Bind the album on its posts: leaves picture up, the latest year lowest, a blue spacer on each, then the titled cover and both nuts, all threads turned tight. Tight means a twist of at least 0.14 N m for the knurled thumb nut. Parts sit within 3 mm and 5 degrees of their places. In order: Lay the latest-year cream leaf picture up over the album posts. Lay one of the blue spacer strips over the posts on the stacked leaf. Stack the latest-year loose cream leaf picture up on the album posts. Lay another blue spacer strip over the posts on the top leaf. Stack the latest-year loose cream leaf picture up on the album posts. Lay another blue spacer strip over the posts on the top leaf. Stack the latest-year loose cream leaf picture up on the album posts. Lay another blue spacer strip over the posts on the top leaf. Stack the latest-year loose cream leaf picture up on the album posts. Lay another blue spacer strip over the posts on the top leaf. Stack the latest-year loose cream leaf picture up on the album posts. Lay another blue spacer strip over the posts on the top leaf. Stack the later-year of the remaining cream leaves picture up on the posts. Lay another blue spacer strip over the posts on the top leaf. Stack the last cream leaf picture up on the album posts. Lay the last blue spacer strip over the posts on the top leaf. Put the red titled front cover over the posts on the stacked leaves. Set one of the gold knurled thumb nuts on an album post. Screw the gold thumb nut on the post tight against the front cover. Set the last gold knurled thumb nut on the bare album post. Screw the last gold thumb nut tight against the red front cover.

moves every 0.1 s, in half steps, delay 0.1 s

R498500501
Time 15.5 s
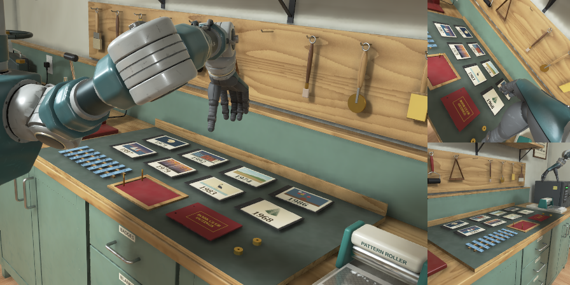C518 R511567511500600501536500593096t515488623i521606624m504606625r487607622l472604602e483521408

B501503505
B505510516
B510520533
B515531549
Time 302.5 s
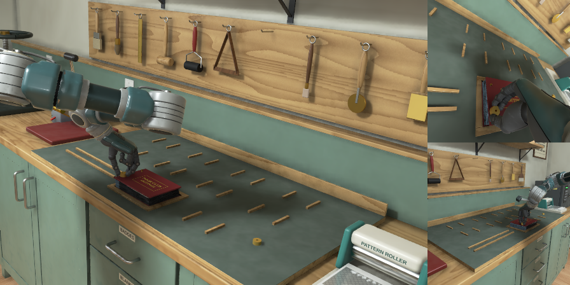C518 R442632580501600501599499510013t516530625i524559626m506558625r490543556l478542551e474571522

R498500494498558499500t499508498i499494498e484498540
R499500496498538499500i499495498m500498499r500499501l500500501e492484529
R499500496500520500500t498507498r500499502l501499501
Rm500497499
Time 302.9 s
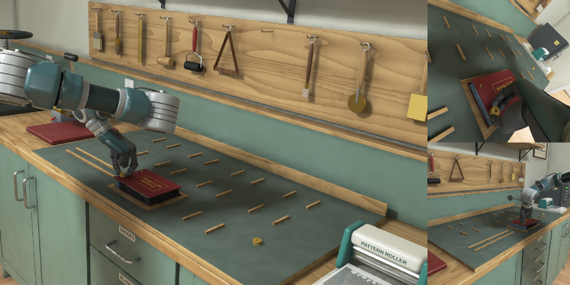C518 R442632580502600500597498476014t516530625i524558626m506558625r490543556l478542551e472570528

Rt499509498i498493498m500496498
Rt499510498m500495498
Rt499508498i499494498m500497498r500500499
R499498496498498501500t500503499i500498499m500499499
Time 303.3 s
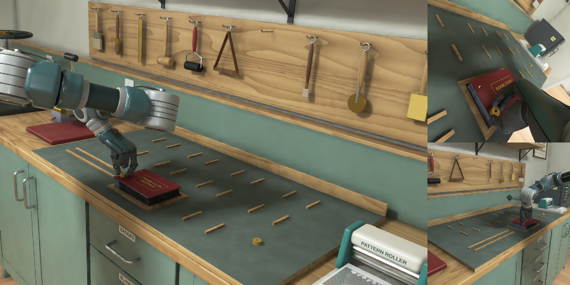C518 R442632580502600500596498472014t515529625i524558625m506558625r490542558l479541552e472570529

R497498497498496501500t500499500i500501500m500501500r500500501
R497498497500492500500t500499500i500502500m500502501r500500501
R497498497500486500500t500498500i500502500m500503501
R497498497500476500500t500498500i500502500m500503500
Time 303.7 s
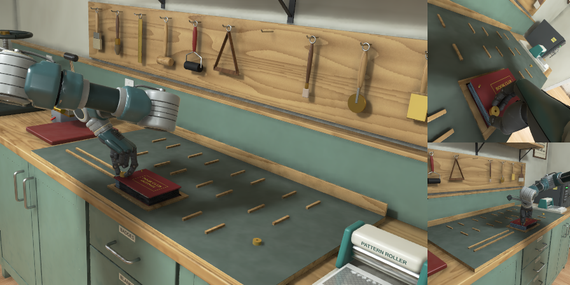C518 R442632580502600500597498475017t516528625i524560626m506559625r490542558l479541552e472569529

R498498499500462500500t500495500i500507500m500506500r500500501l500500501
R498498499500438500500t499496499i499510499m500508500r500499504l500499504e521474465
R498498499500418500500t499498499i499507499m500507500r500499505l500499503
R496498499502406499500i500503500r499500503l501498503
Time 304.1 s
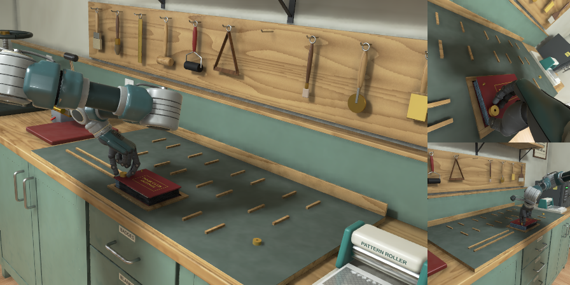C518 R442632579502600500600498509030t515523625i524569625m506567625r490541561l479540555e476565522

R496498499502404499500r500500502l501499503
R495498497502404499500r500500502e527462407
R495498497500404500500r500500502l500500502
R496498499500404500500
